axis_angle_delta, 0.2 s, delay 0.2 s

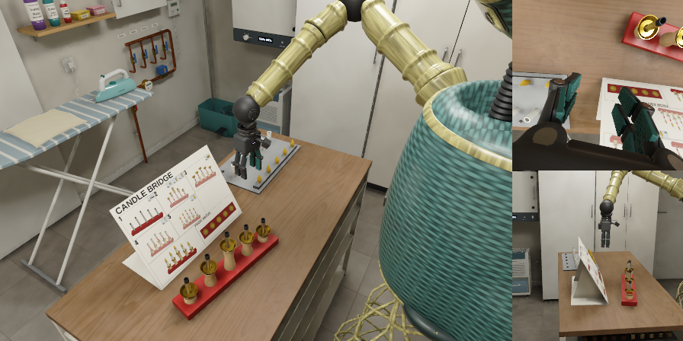R 680 -119 215, 0 0 -100, 22 97 0, 62. Base. Camera 142 716 947, 42 -69 -60, -86 -51 -1

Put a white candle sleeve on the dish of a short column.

position: 6.5 -7.5 -2.9; rotation: -0.77 -0.62 -0.17 0.4
base: 0.0 0.0 0.0
